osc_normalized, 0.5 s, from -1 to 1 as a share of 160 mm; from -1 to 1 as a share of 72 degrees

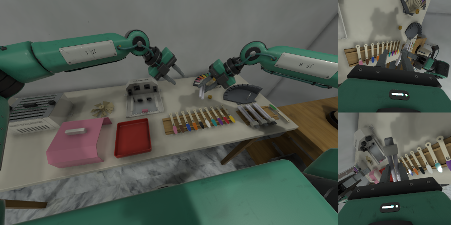R 522 -258 161, 24 57 -78, -39 -68 -62, 25. L 558 -142 205, 1 -70 -71, 0 -71 70, 40. Base. Head -12 49. Camera 131 -17 482, 64 -13 -75, -20 -98 0

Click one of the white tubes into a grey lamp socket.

[0.077, 0.397, 0.037, 0.069, -0.061, 0.338, 0.66, 0.002, 0.001, -0.001, 0.000, 0.000, 0.000, 0.27, 0.000, 0.000, 0.000, 0.000, 0.000]
